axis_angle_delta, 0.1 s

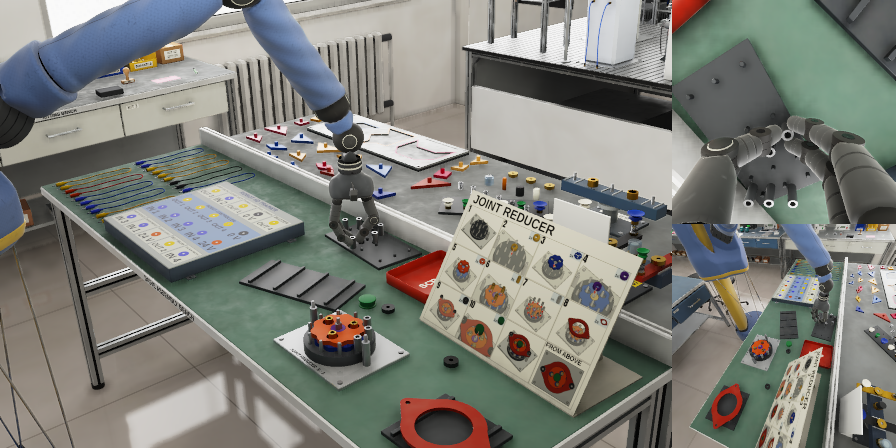R 567 -831 43, 0 -1 -100, -33 94 -1, 4, tips 0 -14 176, 15 13 178, -15 12 178. Base. Camera -1157 -1422 905, 85 32 -41, 32 -94 -6

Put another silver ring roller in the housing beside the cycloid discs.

position: 0.0 0.0 0.3; gripper: 0.1; thumb: 0.0 0.2 -0.1; index: 0.0 -0.1 -0.1; middle: 0.0 -0.1 0.0
base: 0.0 0.0 0.0
